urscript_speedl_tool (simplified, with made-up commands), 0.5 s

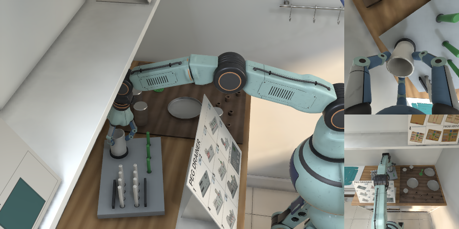R -219 1042 1142, -18 98 2, 54 12 -84, 52, tips 0 -35 146, 29 17 146, -30 17 146. Base. Camera 1148, -1 64 77, 100 2 0

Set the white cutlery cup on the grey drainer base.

speedl(in_tool([0.001, 0.002, 0.013, 0.00, 0.00, 0.00]), a=5)
rq_move(165)
set_thumb([0.000, -0.031, 0.008])
set_index([0.033, 0.019, 0.012])
set_middle([-0.035, 0.023, 0.012])
set_base([0.000, 0.000, 0.000])
